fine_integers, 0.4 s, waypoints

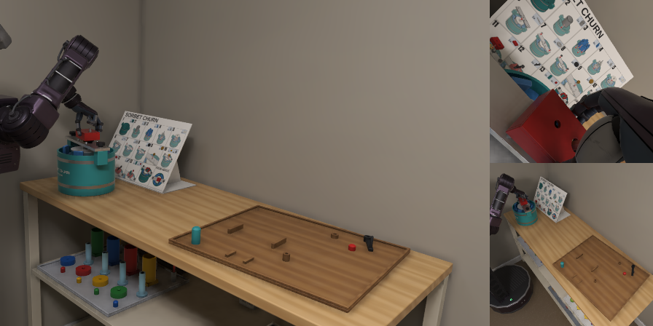R 479 26 226, -7 -19 -98, 94 -35 1, 53, tips 14 7 104, 20 72 105, 5 72 105, -9 36 47, -18 35 42. Base. Camera -781 -1292 547, 87 45 -22, 47 -88 7
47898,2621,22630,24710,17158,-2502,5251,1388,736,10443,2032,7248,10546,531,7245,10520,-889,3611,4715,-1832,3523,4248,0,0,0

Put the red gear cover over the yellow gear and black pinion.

47898,2621,22230,24659,17295,-2502,3771,1497,3244,10036,1880,6012,10515,496,6043,10320,-860,3590,4702,-1773,3428,4342,11,13,0
